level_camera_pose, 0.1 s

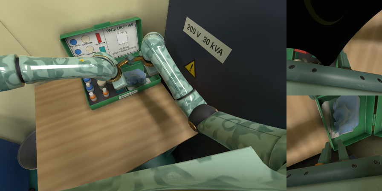R 19 471 448, -6 95 31, -40 -31 86, 19. L -83 475 405, 24 86 46, 40 35 -85, 18. Base. Head -11 56. Camera 617, 0 83 56, 100 0 0
R505618362494595531460469586019 L479619351524586546540535415018 B500500500 E500500

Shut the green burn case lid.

R504618362493595531464469588019 L478618350
